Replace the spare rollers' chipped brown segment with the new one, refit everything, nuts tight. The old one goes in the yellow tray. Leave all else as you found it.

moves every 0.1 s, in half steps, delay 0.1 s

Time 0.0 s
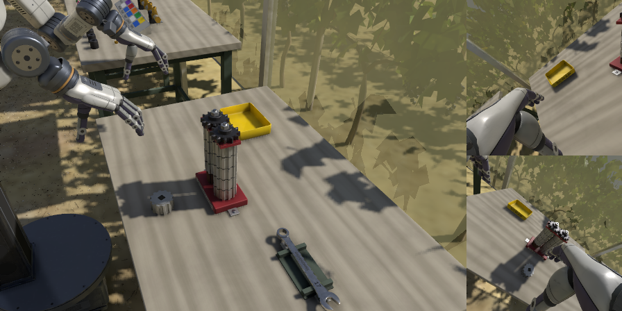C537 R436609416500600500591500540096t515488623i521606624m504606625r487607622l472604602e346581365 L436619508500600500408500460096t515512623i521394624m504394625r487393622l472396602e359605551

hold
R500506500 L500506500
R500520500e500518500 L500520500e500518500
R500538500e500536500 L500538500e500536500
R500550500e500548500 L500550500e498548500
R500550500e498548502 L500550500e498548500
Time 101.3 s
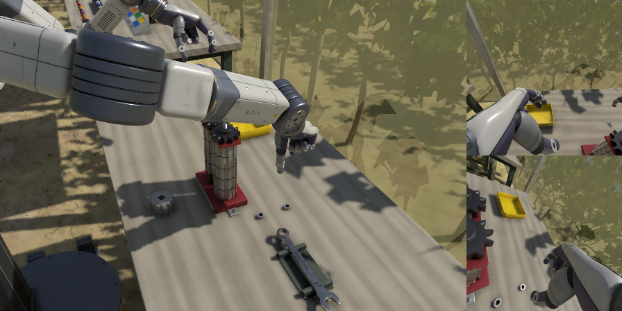C537 R532623422501600500548500588038t515511625i515584626m506544573r490540565l479539559e468542349 L478595493536582455422500438072t515497624i524410625m506410625r490460566l479461560e380608523

R469376516500514502500e482418472
R454386522500516502500e478434470
R429410536500516500500e478454470
R408438545500516500500e482462478
R391470554500516502500e489470491
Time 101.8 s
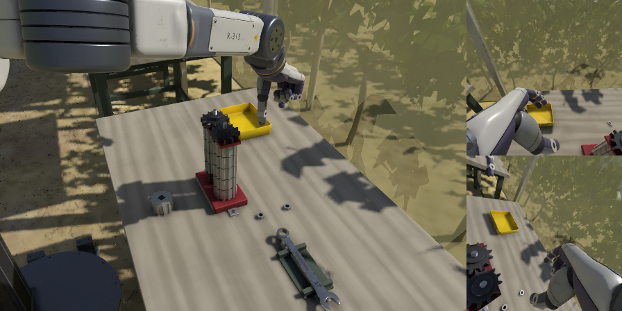C537 R520599428501600500558500582045t515506625i515589626m506544574r490540566l479539559e464528343 L477595492536582455422500438072t515497624i524410625m506410625r490460566l479461560e380608523

R387500557500514502500e500494502
R391534556500514502500e511516513
R404558549502514500500e518528524
R433568535502512500500
R460566521
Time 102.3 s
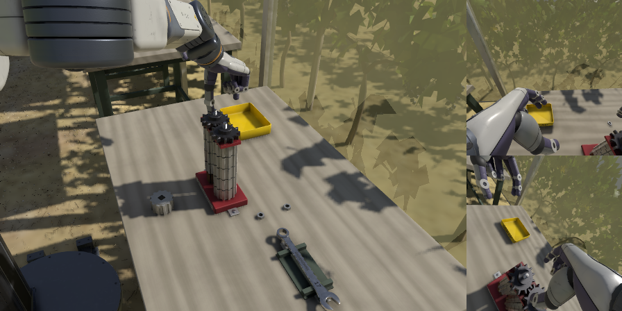C537 R494604440501600500567500574045t515506625i515589626m506544574r490540566l479539559e464528344 L477595493536582455422500438072t515497624i524410625m506410625r490460566l479461560e380608523

R483556509
R496544504t500504500i500496500
R500524500
R500510500t500504500
Rt500504500i500496500
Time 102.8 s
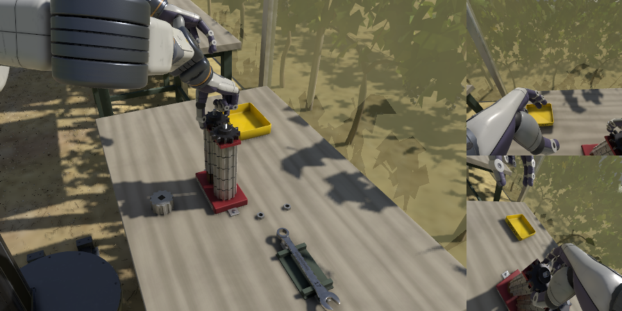C537 R491615442500600500569500573039t515509625i515585626m506544574r490540566l479539559e467535348 L478595492536582455422500438072t515497624i524410625m506410625r490460566l479461560e380608523

hold
Rt500499500i500496500
Rt500498500i500496500
Ri500496500
Rt500500499i500499500
Rt500507500i500494499m500500499r500500499l500500499
Rt501513499i501489498m500500497r500500497l500500497
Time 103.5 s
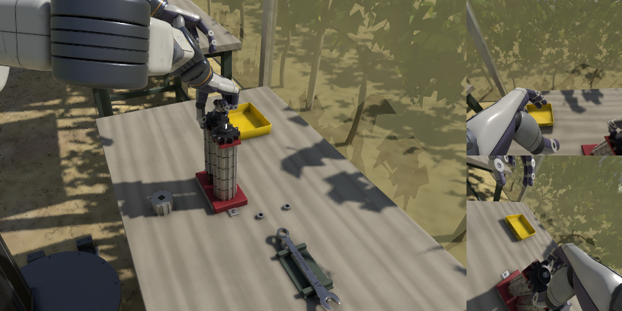C537 R491615442500600500569500573037t515509624i515580626m506544574r490540566l479539559e467535348 L478595493536582455422500438072t515497624i524410625m506410625r490460566l479461560e380608523

Rt501516499i501485498l501500497
Rt501515499m500500497r500500497
Rt500517498i501484498m500500497r500500497l501501498
Rt501517498m500500497l500500498
Rt501518498i502483497m500500497r500500497l500500498
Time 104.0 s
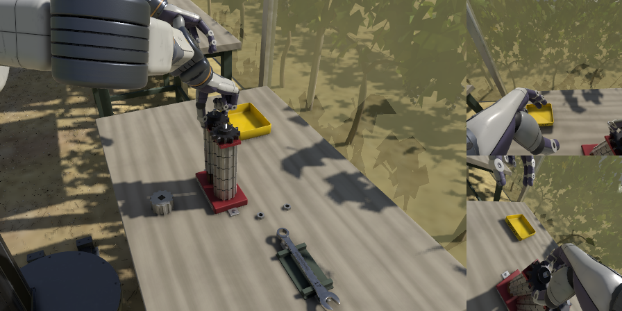C537 R491615442500600500569500573032t515513624i515577625m506544569r490540561l479540556e467535348 L478595493536582455422500438072t515497624i524410625m506410625r490460566l479461560e380608523

Rm500500497r500500497l500500498
hold
R500494500m500500497r500501497l500501498
R500484500
R500476500
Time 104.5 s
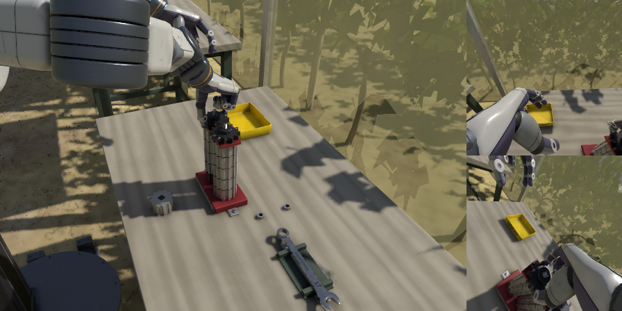C537 R491615442500600500569500573032t515513625i516577625m506544565r490541558l479540553e467535347 L478595493536582455422500438072t515497624i524410625m506410625r490460566l479461560e380608523

R500472500m500501498r500501499l500501499
R500468500e496478498
R500466500e496478500
R500464500r499502499e494478496
R498464500e494478498
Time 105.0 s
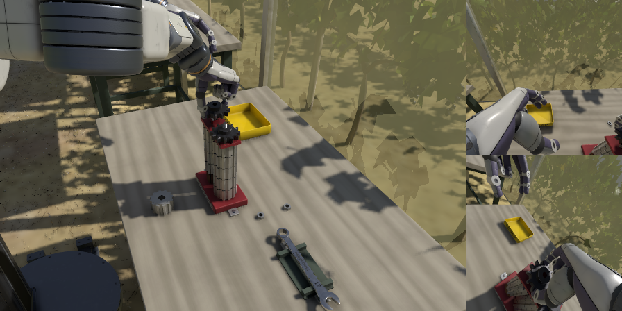C537 R491608442500600500569500573032t515513625i516577625m506545563r490542556l478541551e466531346 L478595492536582455422500438072t515497624i524410625m506410625r490460566l479461560e380608523

R500460500e494480498
R500460500
R494460502
R484458503
R463466505
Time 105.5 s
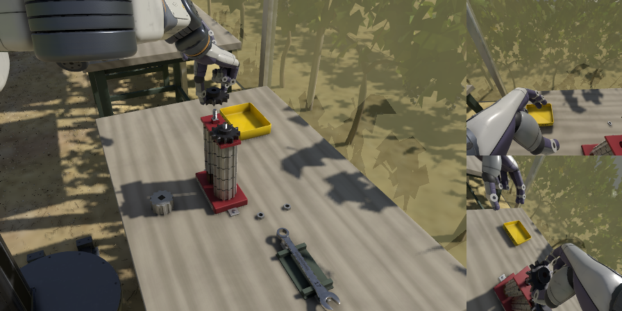C537 R490598442500600500569500573032t515513625i516577625m506545563r490543556l478542551e464525345 L478595492536582455422500438072t515497624i524410625m506410625r490460566l479461560e380608523

R441482509
R425500512e503494510
R423512512e507498517
R427528512
R437542511
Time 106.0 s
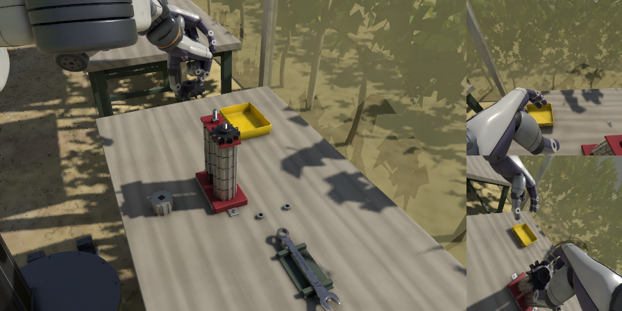C537 R475597444501600500569500573032t515513625i516577625m506545563r490543556l478542551e464524346 L478595493536582455422500438072t515497624i524410625m506410625r490460566l479461560e380609523

R449558508
R461568505
R474574504e516544523
R482576503e514544521
R488578501e510550521
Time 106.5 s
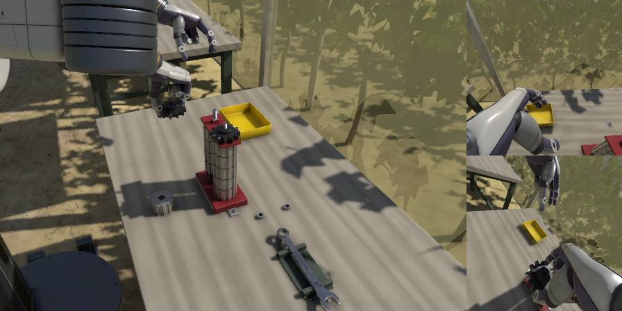C537 R465613446500600500569500573032t515513625i516577625m506545563r490543556l478542551e468533352 L478595492536582455422500438072t515497624i524410625m506410625r490460566l479461560e380609523

R490580501e511556519
R490580501e507558519 Le502504502
R490576501e503556518
R488578501e501558518
R488578501e500554520
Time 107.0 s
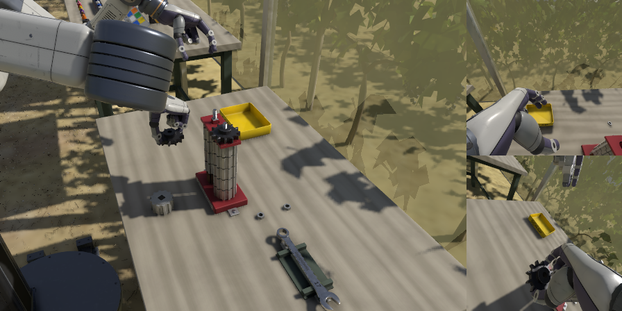C537 R462635446500600500569500573032t515513625i516577625m506545563r490543556l478542551e470549358 L478595493536582455422500438072t515497624i524410625m506410625r490460566l479461560e380608523

R488578501
R490576501
R490574501
R492570501e493548517
R494562502e493540517
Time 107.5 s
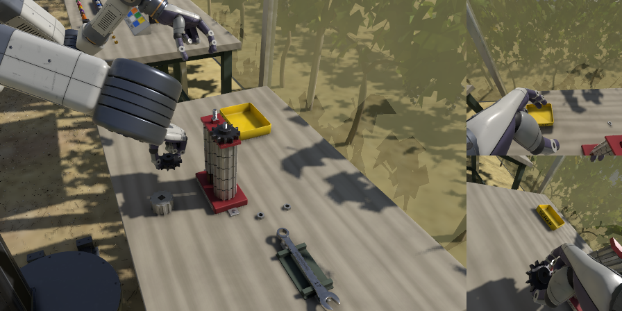C537 R459654447500600500568500573032t515513625i516577625m506545563r490543556l478542551e469563362 L478595492536582455422500438072t515497624i524410625m506410625r490460566l479461560e380608523

R498554500e493534513
R498544500
R500532500
R500518500
hold
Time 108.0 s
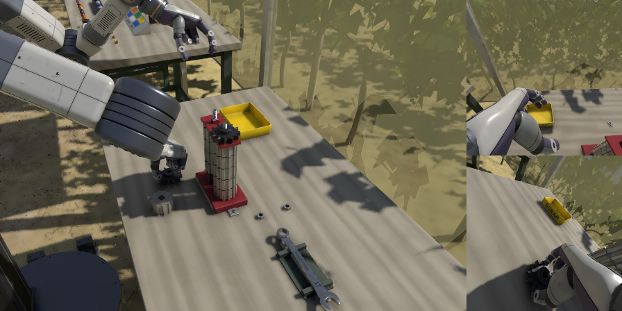C537 R459664447500600500568500573032t515513625i516577625m506545563r490543556l478542551e468569364 L478595493536582455422500438072t515497624i524410625m506410625r490460566l479461560e380608523

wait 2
R500502500
R500500500t501511499i501491499m500500503r500499502l500500501
Rt500499500i500503500m500500506r500498507l501499503
Rt500493500i500511500m500499510r500499506l501498505
R502498500t500492500i500512500m500499508r500499504l500499504
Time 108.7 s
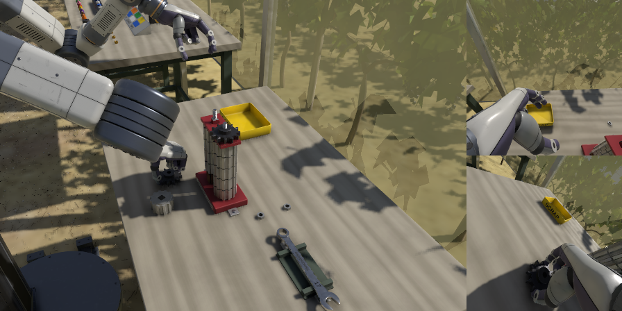C537 R459665447500600500569500573033t515513625i516578625m506544566r490542558l478541552e468570364 L478595492536582455422500438072t515497624i524410625m506410625r490460566l479461560e380608523

R502494500t500492500i500511500r500500502
R500470500t500497500i500504500m500500502r500500502l500500502
R500442498i499500500r500500502e511458491
R506410496r500500502e514436481
R510390495l500500502e512422473
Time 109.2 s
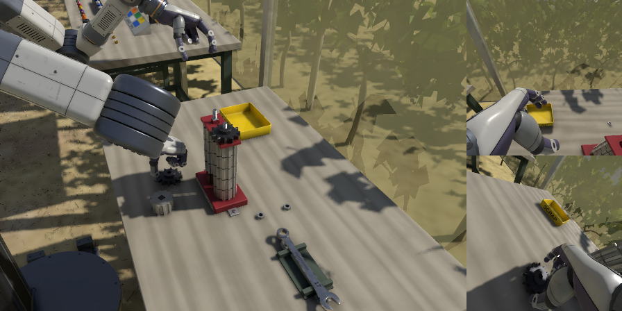C537 R459659447500600500569500573047t515504625i515590625m506544574r490541564l478540557e469566363 L478595492536582455422500438072t515497624i524410625m506410625r490460566l479461560e380608523

R515378493i500499500e509412469
R515376493r500499501l501500501e503412468
R517376491e499408468
R517374491r500499501l501499501
R517374491
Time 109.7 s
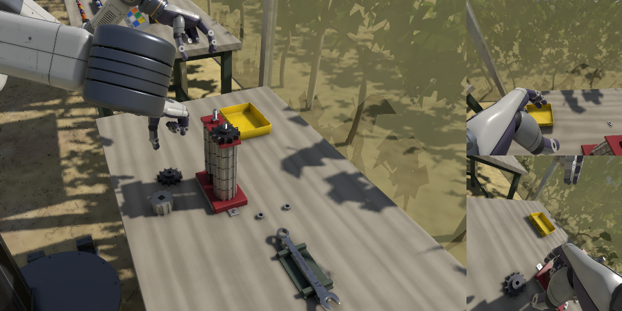C537 R463627445501600500569499573046t515505625i515588625m506544574r490540566l479540559e469541354 L478595493536582455422500438072t515497624i524410625m506410625r490460566l479461560e380609523

R517374493e481412464
R519374491
R523380488
R546408478
R573446464
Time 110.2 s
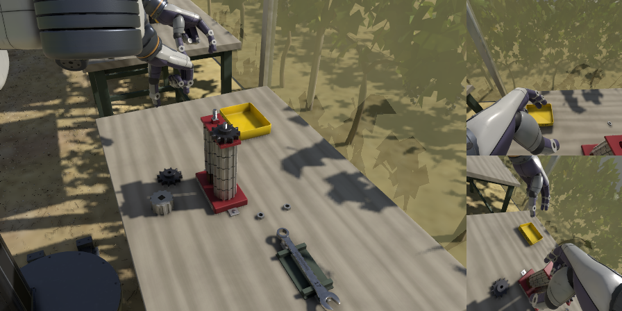C537 R467598443501600500569499573046t515505625i515588625m506544574r490540566l479539560e465525346 L478595493536582455422500438072t515497624i524410625m506410625r490460566l479461560e380608523

R592500455
R594544453e485524467
R592572453e493534481
R586576457e497532486
R565574467e502528494
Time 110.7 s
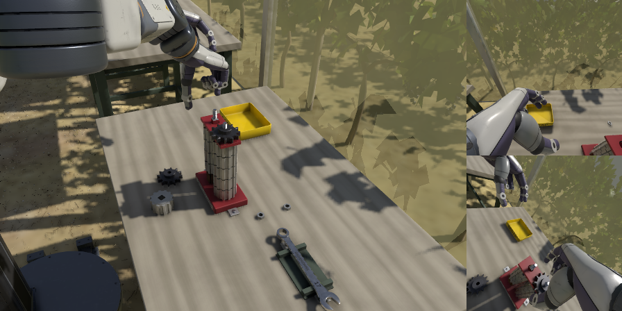C537 R487599433500600500568500573046t515505625i515588625m506544574r490540566l479539560e459527336 L478595492536582455422500438072t515497624i524410625m506410625r490460566l479461560e380608523

R540564479
R519552489
R506542496t500504500i500495500
R500524500
hold
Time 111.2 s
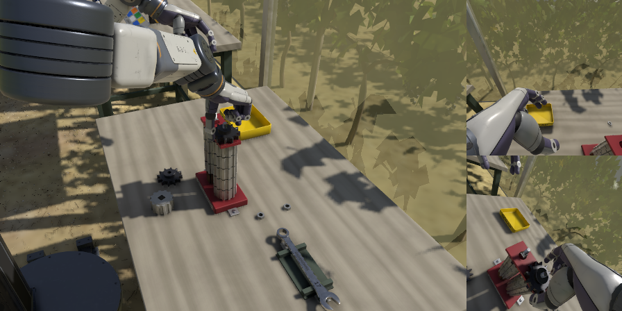C537 R497614428500600500568500573045t515505625i515588625m506544574r490540566l479539560e461533336 L478595492536582455422500438072t515497624i524410625m506410625r490460566l479461560e380608523

R500500500t500503500i500495500
Rt500503500i500495500
Rt500503500i500495500
Rt500503500i501500500
Rt500502500i501497500
R500500500t500508499i501491499m500500498r500500498l500500498
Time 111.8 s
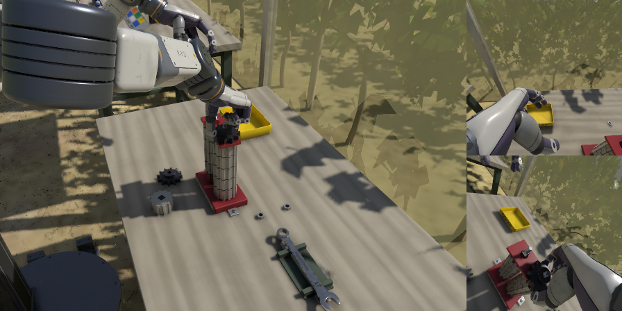C537 R497615428500600500569500573036t515511625i515581626m506544574r490540566l479539560e461534336 L478595492536582455422500438072t515497624i524410625m506410625r490460566l479461560e380608523

Rt501514499i501484498m500500497r500500497l501500497
Rt501515499i501484498m500500497
Rt500517498i501483497m500500497r500500497l501501497
Rt501517498m500500497r500500497
Ri502483497m500500497l500500498
Rt501517498m500500497r500500497l500500498
hold
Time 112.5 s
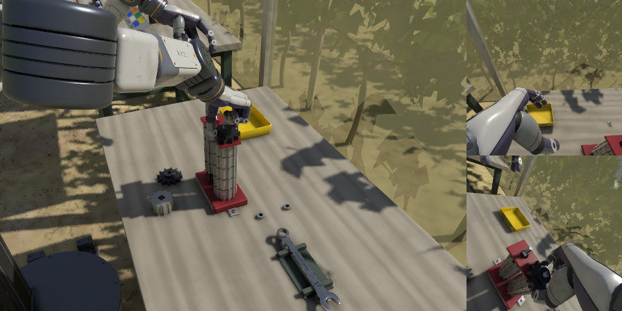C537 R497615428500600500569500573032t515513625i515577625m506544569r490540561l479540555e461534336 L478595493536582455422500438072t515497624i524410625m506410625r490460566l479461560e380608523

R500494500m500500497r500501497l500501498
R500486500
R500476500i501483497m500500497r500501498l500501498
R498472500
R498468500
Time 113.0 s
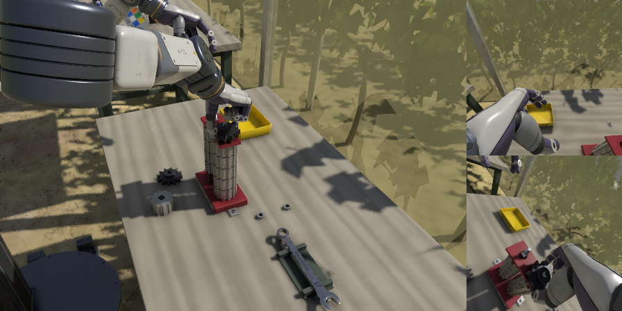C537 R497613428500600500569500573032t515513625i515577625m506544564r490541558l478541552e460532335 L478595493536582455422500438072t515497624i524410625m506410625r490460566l479461560e380608523

R498468502m500501499r500501499l500501499
R500464500
R500462500
R500460500r499501499e494480498
R500462502
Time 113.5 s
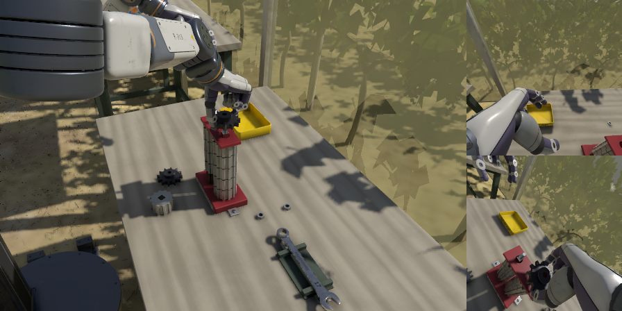C537 R497605428500600500569500573032t515513625i515577625m506545563r490542557l478542551e459530334 L478595492536582455422500438072t515497624i524410625m506410625r490460566l479461560e380608523

R498460506
R493456515
R483462533
R473480556
R466494572e531480563
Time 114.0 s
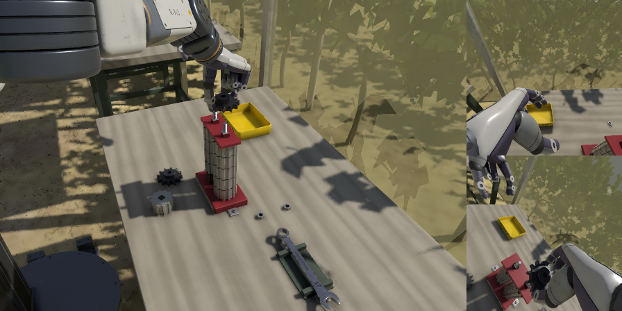C537 R495595432500600500569500573032t515513625i515577625m506545563r490542556l478542551e460525337 L478595492536582455422500438072t515497624i524410625m506410625r490460566l479461560e380608523

R464500577
R464502577
R464508575
R466520572
R471532566e526510574
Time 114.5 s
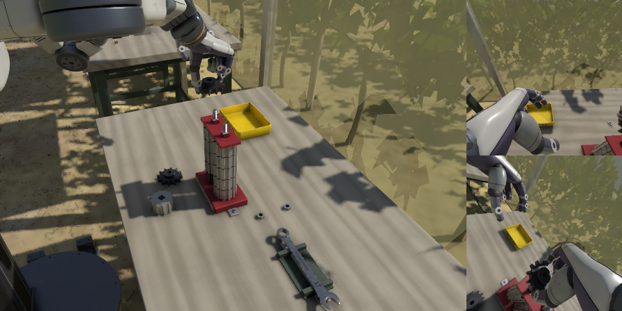C537 R486596451500600500569500573032t515513625i515577625m506545563r490542556l478542551e468523355 L478595492536582455422500438072t515497624i524410625m506410625r490460566l479461560e380608523

R473548558e523518568
R478562546e519528558
R483572533
R490574523
R491578517
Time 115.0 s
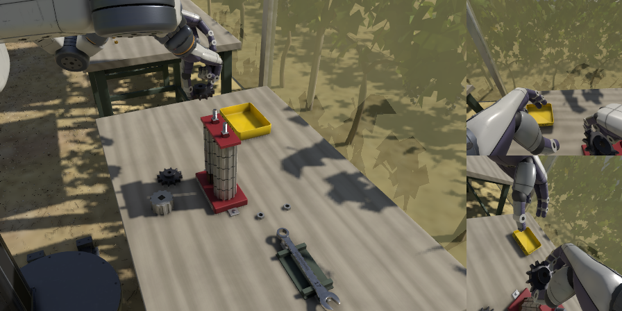C537 R481609462500600500569500573032t515513625i515577625m506545563r490542556l478542551e472529367 L478595493536582455422500438072t515497624i524410625m506410625r490460566l479461560e380609523

R493580513
R491580513e508556529
R493580513e504550530
R493578515
R493582513
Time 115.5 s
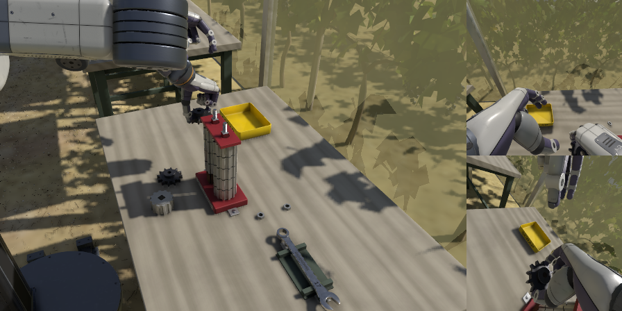C537 R479629466500600500568500573032t515513625i515577625m506545563r490542556l478542551e474543375 L478595492536582455422500438072t515497624i524410625m506410625r490460566l479461560e380608523

R493578515
R493580513e494558530
R493576513e492554529
R493574511e490552527
R495566508
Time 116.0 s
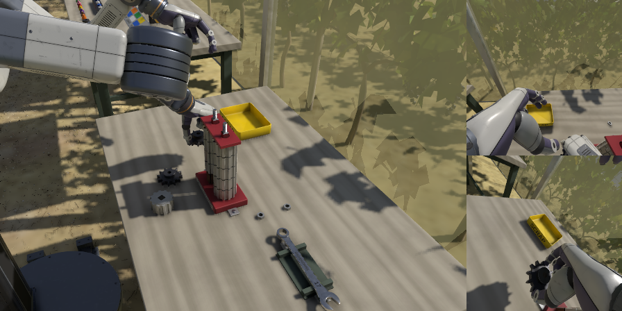C537 R477650470500600500569500573032t515513625i515577625m506545563r490542556l478542551e473557382 L478595492536582455422500438072t515497624i524410625m506410625r490460566l479461560e380609523

R498558504
R500546500
R498534500
R500522500
hold
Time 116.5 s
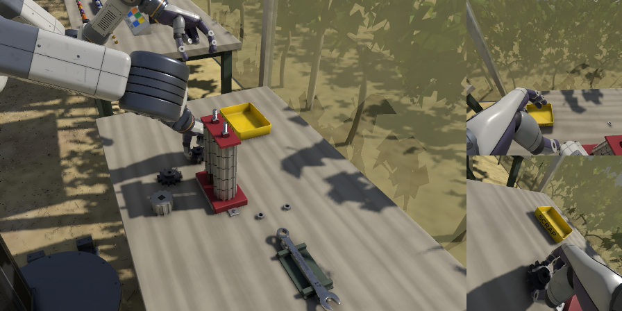C537 R477664471500600500568500573032t515513625i515577625m506545563r490542556l478542551e470568385 L478595492536582455422500438072t515497624i524410625m506410625r490460566l479461560e380608523

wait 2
Ri502483497r500501500
Rt500512499i501490499m500500502r500500502l500499501
R500500500t500501500i500502501m500499507r500498506l501499502
Rt500493500i500511500m500499507r500498505l501498507
R500500500t500492500i500512500m500500506r500499507l501499505
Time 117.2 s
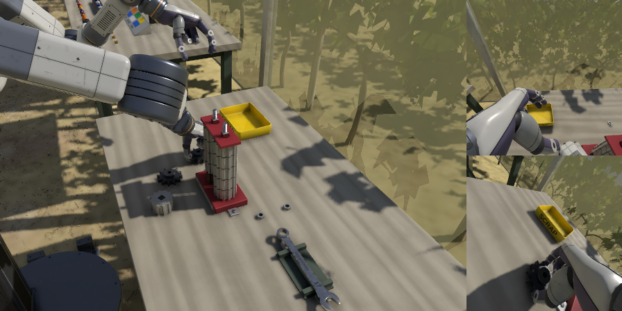C537 R477664471500600500568500573034t515512625i515578626m506544567r490541560l478541553e470569385 L477595492536582455422500438072t515497624i524410625m506410625r490460566l479461560e380609523

R500496500t500492499i500512499m500500506l500499503
R500480500t500496500i500505500r500500504l500500502
R500462500t500499500i501500500e510466497
R500454500t500501500i500498500e510462497
R500458500l500500501
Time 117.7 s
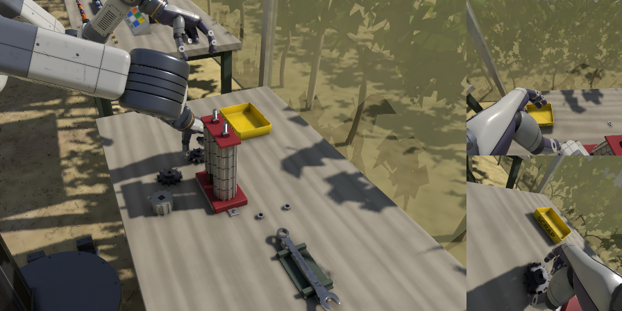C537 R477659471501600500568500573047t515504625i515589625m506544574r490540566l478540558e471564384 L478595492536582455422500438072t515497624i524410625m506410625r490460566l479461560e380608523

R500474500
hold
hold
hold
Ri501501500
Rt500496501i502506501m499501512
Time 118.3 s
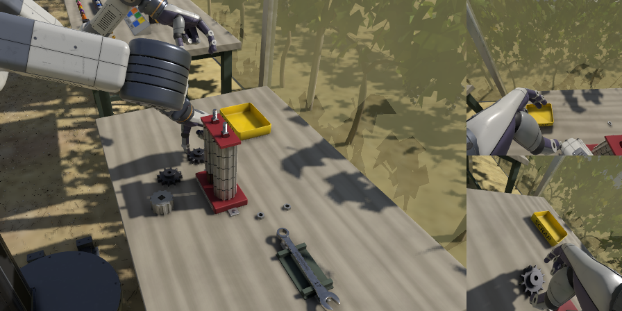C537 R477655471500600500569500573045t515505624i515588625m506544574r490541566l478540559e472562384 L478595493536582455422500438072t515497624i524410625m506410625r490460566l479461560e380608523

Rt500490500i505511500m499514534
Rt500485499i506512500m499537547
Rt500487498i506511498m501557537
Ri504507499m501544518
Rm501526502
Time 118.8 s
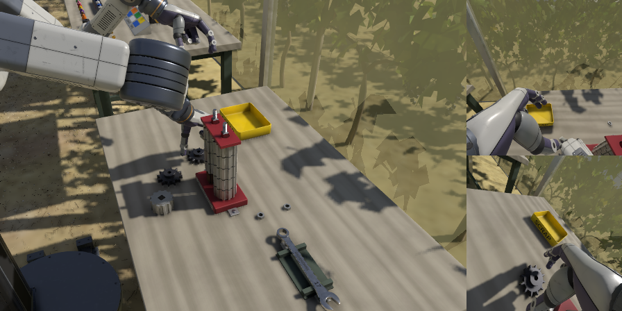C537 R477655471500600500569500573090t515490624i522603625m505587625r490541566l478540559e472562384 L478595493536582455422500438072t515497624i524410625m506410625r490460566l479461560e380608523

Rm501512499
hold
hold
R502468494498504500500t500514501i500488501m500488500
R505430490496510498500t500517501i500485501
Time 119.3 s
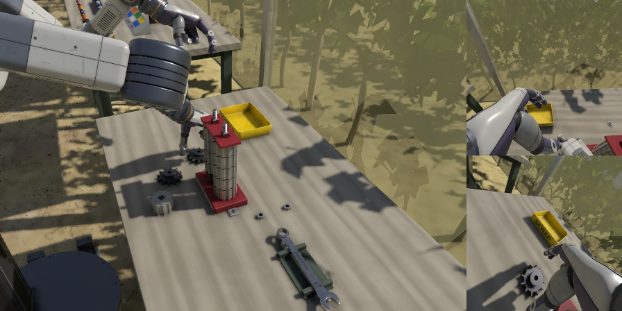C537 R477655471500600500569500573096t515488623i523605624m507606625r490541566l478540559e472562384 L478595493536582455422500438072t515497624i524410625m506410625r490460566l479461560e380608523

R509394485496514496500t500515501i500487500m500487500e512430479
R508378481496516496500t500506500i501496500e510418479
R510366479494518498500t500504500i501495500m500495500l501499501e508408477 Le500504498
R510366477494518498500i500499500m500499500e502410476
R514368469494518498500t500508500i500497500m500498500r500500499l501500500e496414470
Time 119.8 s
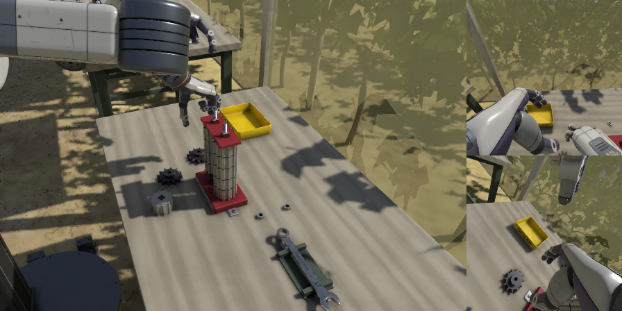C537 R479627466503600496578500563068t515506624i524589625m507590625r490540566l478539559e474546379 L477595492536582455422500438072t515497624i524410625m506410625r490460566l479461560e380608523

R521376458494520496500t500501500i500498500m500497500r501500500e491420461
R534412428492522495500t500506500i500496500m500496500r500500499e487442441
R548446403492524495500t500497500i500499500m500498500r500500501e482462422
R555488386492522497500e479486408
R553518390494518498500e479508414
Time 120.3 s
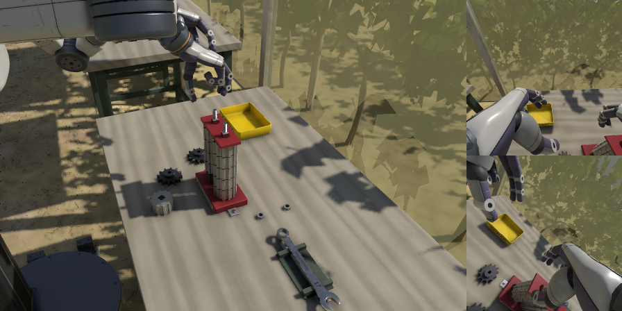C537 R489605447506599490589500546062t515509624i524586625m507586625r490540566l479539559e470529361 L477595493536582455422500438072t515497624i524410625m506410625r490460566l479461560e380609523

R539542419494512500500e486522443
R522556454496508500500e496528474
R509558485e504528500
R502550498t500505500i500495500m500495500
R500532500
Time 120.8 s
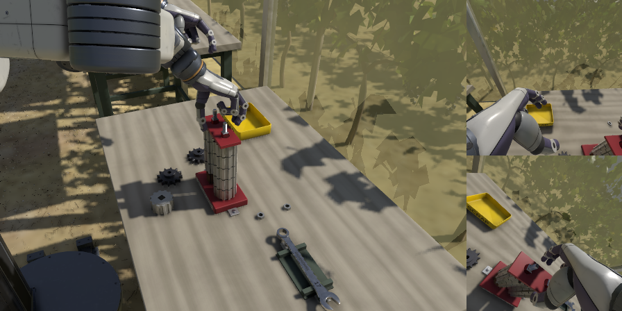C537 R494616435505599487591500541063t515508624i524586625m507586625r490540567l479539559e469534354 L478595493536582455422500438072t515497624i524410625m506410625r490460566l479461560e380609523

Rt500505500i500495500m500495500
Rt500504500i500495500m500495500
Rt500504500i500495500m500495500
Rt500504500i500495500m500495500
Rt500504500i500495500m500495500
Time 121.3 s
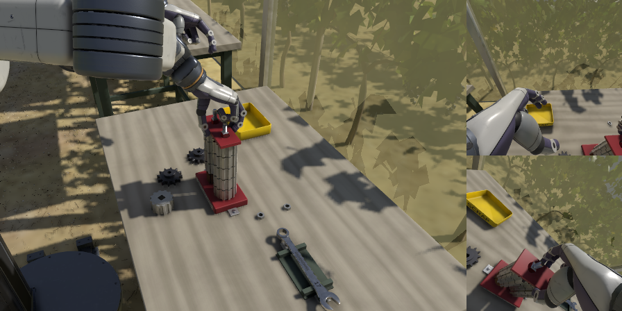C537 R494618435505599487591500541048t515514624i524578625m506578625r490540567l479539559e470536355 L478595492536582455422500438072t515497624i524410625m506410625r490460566l479461560e380609523

Rt500502500i500499500m500499500r500500499
Rt501511499i499496499m500496499r500500498l500500499
Rt501519497i499493499m500493498r500500497l500500497
Rt501521496i499491498m500491497r500500497
Rt501521496i499489498m499489497r500500497
Ri499488498r500500497l501501498
Rr500500497l501501498
Rr500500497l501501498
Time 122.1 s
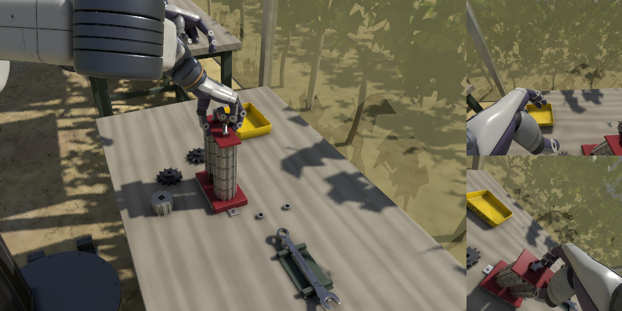C537 R494618435505599487591500541044t515516624i523576625m506576625r490540562l479540556e470536355 L478595493536582455422500438072t515497624i524410625m506410625r490460566l479461560e380609523

Rr500500497l500500498
R500490502
R500472502r500501497l500500498
R500456500
R500450500
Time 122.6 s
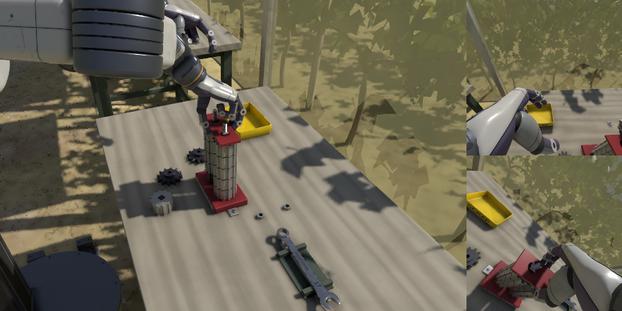C537 R494616435505599487591500541044t515516624i523576625m506576625r490540558l479540553e469535354 L478595493536582455422500438072t515497624i524410625m506410625r490460566l479461560e380609523

R500452498r500501499l500501499
R500454500e494474496
R500458500e494472496
R500458500r499501499
R502458496
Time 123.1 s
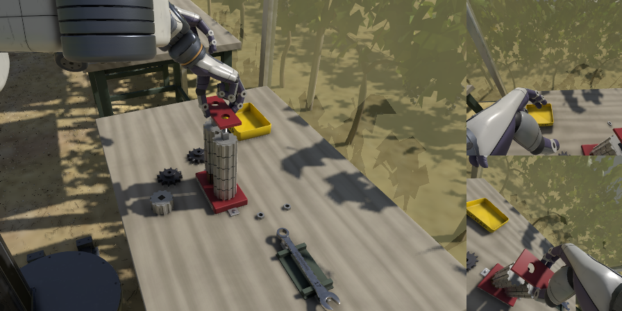C537 R494605435506599487591500541044t515516624i523576625m506576625r490542556l478541551e468529352 L478595492536582455422500438072t515497624i524410625m506410625r490460566l479461560e380608523

R505454490
R514462473 L501508486
R524476448 L505524460
R534490430e469504437 L507540434
R536494425e465506435 L511550415e505516468
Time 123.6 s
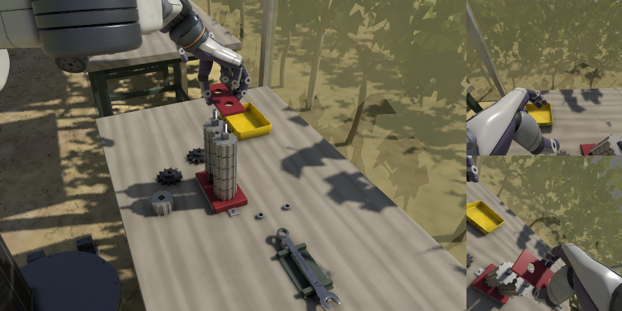C537 R497596430506599487591500541044t515516624i523576625m506576625r490542556l478541551e464526345 L478597490536582455422500438072t515497624i524410625m506410625r490460566l479461560e380609521

R536494425e463508439 L511552409e507506483
R536494427e463512441 L511554409e516494497
R536492429e462514445 L509556410e522486502
R536492427e462514449 L509556410e521496484
R536494427 L509552416e515508461
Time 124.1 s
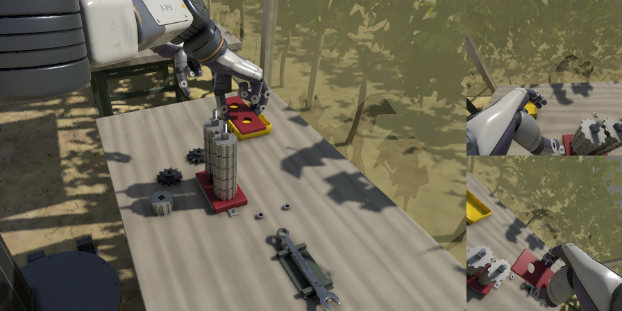C537 R507594410505599487591500541044t515516624i523576625m506576625r490542556l478541551e453529327 L481612466536582455422500437072t515497624i524410625m506410625r490460566l479461560e384610515

R536494427 L508544426e510514451
R534494430 L506530448e505510462
R531492438 L502516474e503504482
R522494456
Rt500521496m500490498r500501500
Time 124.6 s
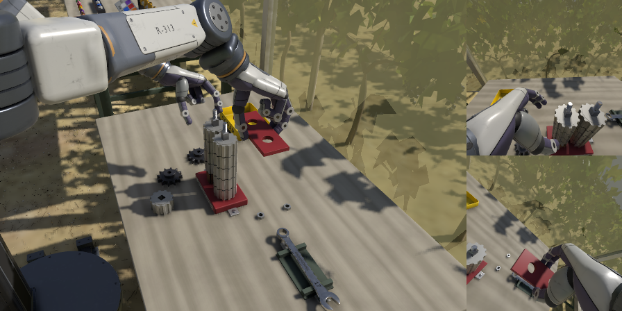C537 R515593394505599487591500540044t515516624i523576625m506576625r490542556l478541551e447532320 L483620452536582455422500438072t515497624i524410625m506410625r490460566l479461560e386612508

hold
R500500500
R500500500
L502500498
L511504487
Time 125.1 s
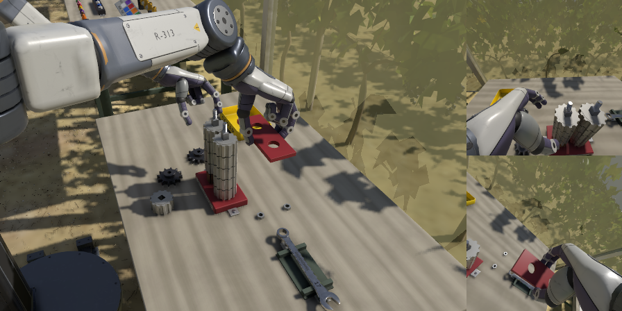C537 R516593391505599487591500541044t514516624i523576625m506576625r490543556l478541551e446532318 L483620452536582455422500438072t515497624i524410625m506410625r490460566l479461560e386612508

L520508476
L525510466
L527512464
L527510466500498498500
L524510470
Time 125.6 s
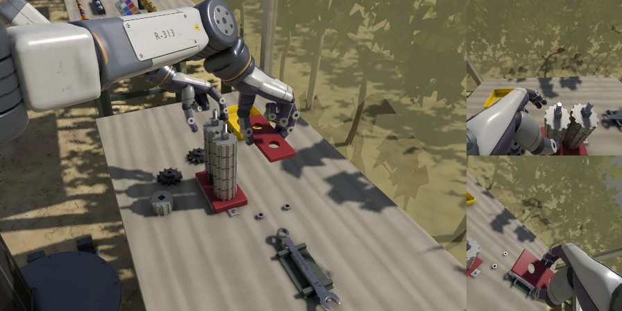C537 R516593391505599487591500540044t514516624i523576625m506576625r490543556l478541551e446532318 L488622446536582455422500438072t515497624i524410625m506410625r490460566l479461560e391611501

L514506481
L505502492
hold
Lt500495500i500505500m500505500
Rt503521496i499489499m500489497
